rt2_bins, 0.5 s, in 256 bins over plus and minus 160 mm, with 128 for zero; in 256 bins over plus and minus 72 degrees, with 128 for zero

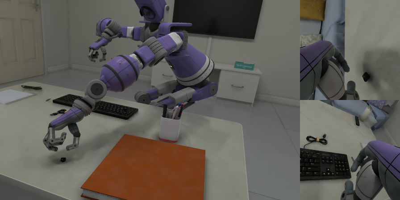R 509 -58 662, 0 1 -100, 98 21 0, 12, tips 17 28 106, 17 67 108, 6 43 74, -10 40 66. L 758 551 490, 10 55 -83, -98 19 0, 12, tips 17 -28 107, 18 -66 108, 6 -43 74, -10 -40 66. Camera 801 1211 890, -43 -85 -32, -90 43 8

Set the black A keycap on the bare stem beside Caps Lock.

0 129 126 128 128 128 128 223 128 128 128 128 128 128 128 128 128 128 128 128 128 128 126 128 128 128 223 128 128 128 128 128 128 128 128 128 128 128 128
